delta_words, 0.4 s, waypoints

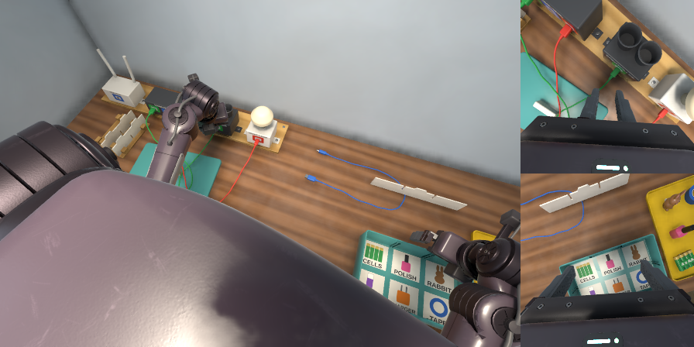R 401 579 112, 19 94 29, 83 0 -56, 110. L -156 629 493, -10 94 33, 96 1 27, 27. Base. Head 34 62. Camera 747, 0 88 47, 100 0 0

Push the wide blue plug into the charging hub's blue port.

R right 0 tipaway 0 L right 138 down 1 near 51 ccw 22 B500500500 E499500
